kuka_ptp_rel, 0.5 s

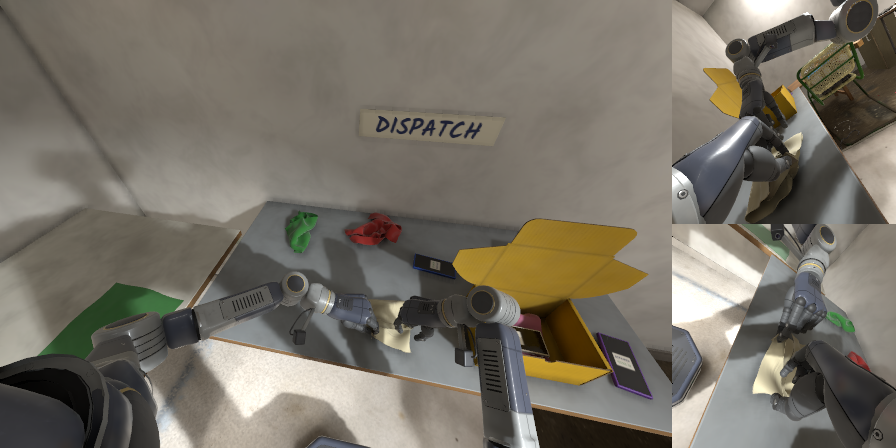R joints 27 13 -26 98 41 -96 -64, 418 -124 52, 0 0 -100, 30 96 0, 15, tips 15 26 124, 16 69 125, 6 43 74, -10 40 66, -21 39 59. L joints 48 49 -103 83 118 -42 -84, 408 -21 47, 1 -47 -88, -2 88 -47, 0, tips 15 -47 123, 16 -62 125, 7 -45 63, -10 -43 56, -22 -42 51. Torso joints 614. Base. Head 10 42. Camera 116 15 682, 73 13 -67, 17 -98 0

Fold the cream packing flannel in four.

R: PTP_REL {A1 -0.59, A2 -5.10, A3 0.68, A4 4.89, A5 -6.37, A6 6.04, A7 10.54}
R: GRIP(17.8)
R: SET_index({index_x -1.0, index_y -0.7, index_z -0.3})
L: GRIP(0.4)
